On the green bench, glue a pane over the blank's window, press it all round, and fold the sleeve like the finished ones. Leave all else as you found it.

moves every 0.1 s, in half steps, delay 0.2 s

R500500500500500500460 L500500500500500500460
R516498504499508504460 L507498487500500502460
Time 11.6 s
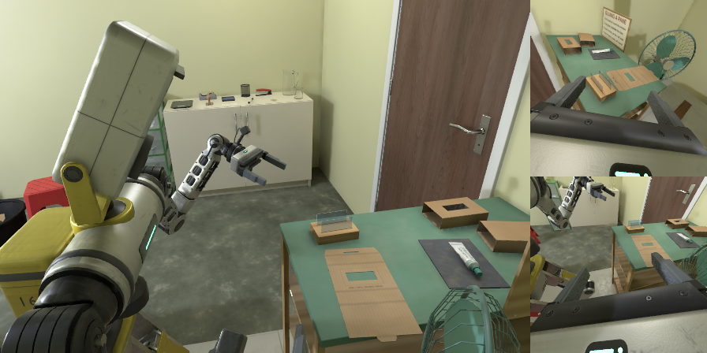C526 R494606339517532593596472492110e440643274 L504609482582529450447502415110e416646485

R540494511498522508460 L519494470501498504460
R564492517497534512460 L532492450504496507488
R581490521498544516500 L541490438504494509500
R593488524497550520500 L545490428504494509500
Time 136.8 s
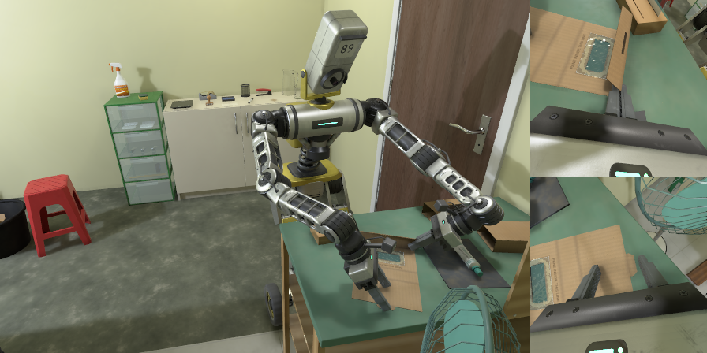C526 R567656402554582482470499405067e502615476 L599656450429567522530501595001e631615510

R497502495500500500500
hold
hold
hold
hold
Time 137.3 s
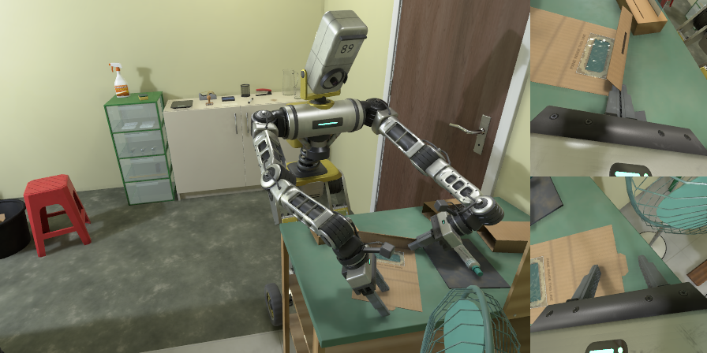C526 R565656400555582483470500405067e506611475 L599656450429567522530501595001e631615510

hold
hold
R499502498
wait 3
R508500508504500499500
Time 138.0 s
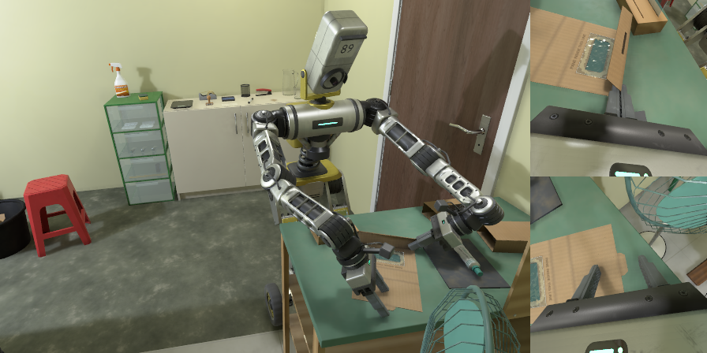C526 R565656400555582483470500405067e506611475 L599656450429567522530501595001e631615510

R512498517507500497500
R510502517507500497500
R504508509
R503510505504500499500
R501510502
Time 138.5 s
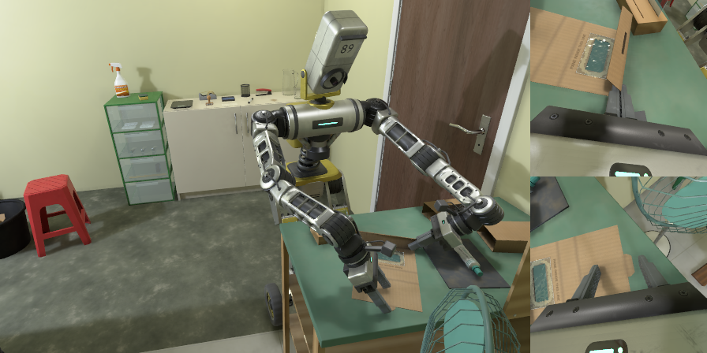C526 R567656403556582486470504405067e505612475 L599656450429567522530501595001e631615510

hold
hold
hold
R503506505
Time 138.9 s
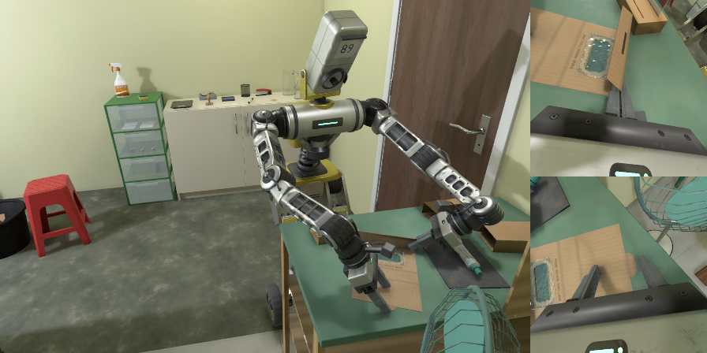C526 R567657403556582486470505405067e505612475 L599656450429567522530501595001e631615510

R504504511500500502500
R507504516498498501500 L499508498
R505504515 L497508495
R507502514500500500500
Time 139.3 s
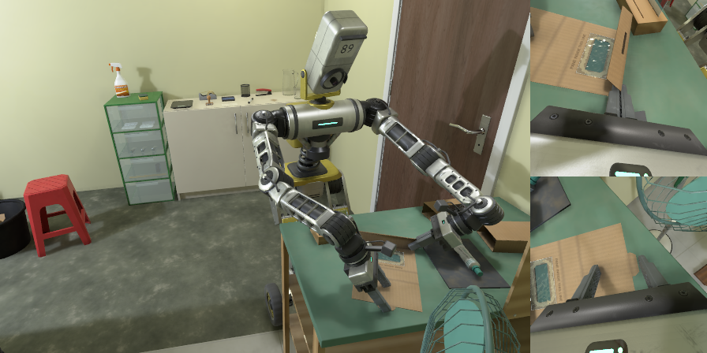C526 R568657405555582485469503405068e503615476 L599656450429567522530501595001e631615510

R509502514500498500500
R509500512498498501500 L496508493
R508500510496498501500
R506500508493498503500
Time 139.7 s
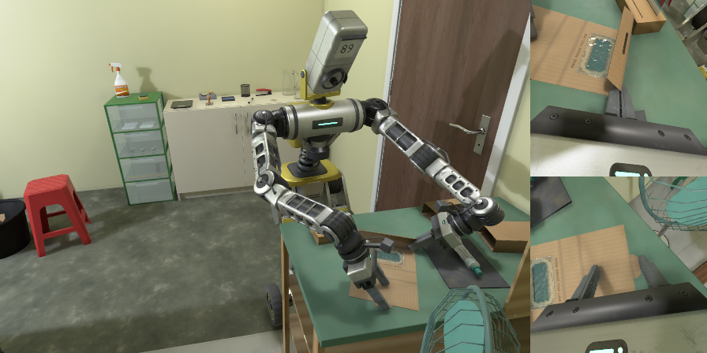C526 R568657406555582483469501405069e500617476 L599656450429567524532500595001e630614509

R500500500491500504500
R500500500491500502500
R500500500494498501500
hold
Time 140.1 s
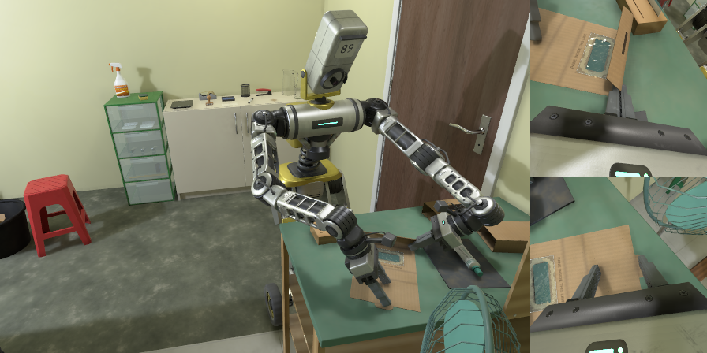C526 R569656407553582478470494405067e498619477 L599656450429567523531500595001e630613509

R500502500500500502500
hold
hold
hold
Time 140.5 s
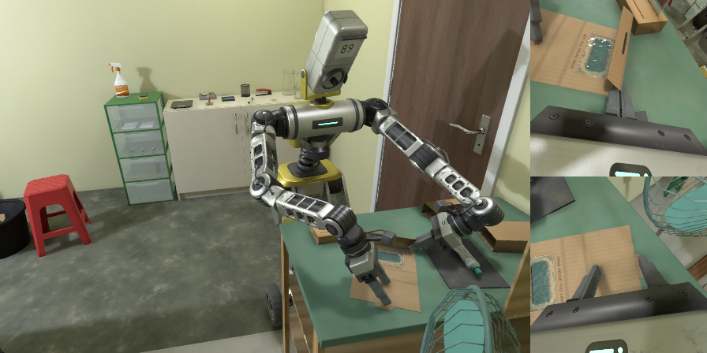C526 R569656407553582476470492405067e497620477 L599656450429567523531500595001e630613509

R497494493499500498460
R495488487499500496460
R491484475496500493460
R488486464494500490475
R482490455491500488500
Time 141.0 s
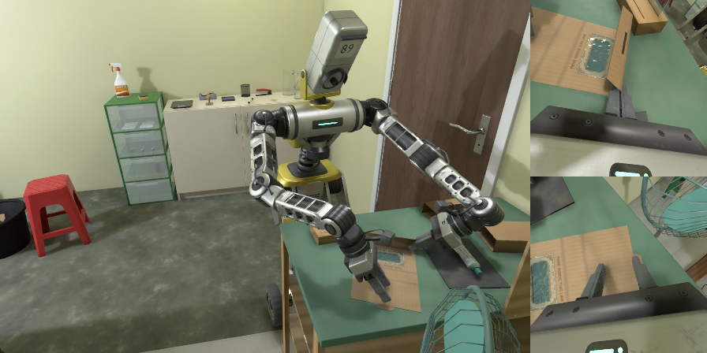C526 R568655406554581476470492405032e497619477 L599656450429567523531500595001e630614509

R480494452491500486500
R481498457493500486500
R488500464492500490500
R495512478495502495500
